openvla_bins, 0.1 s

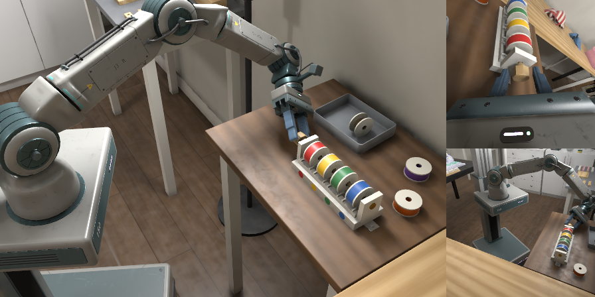R 182 -25 1121, 13 91 -39, -68 -21 -71, 43. Camera 1591, -4 -73 -68

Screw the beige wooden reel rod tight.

128 128 128 118 117 141 7
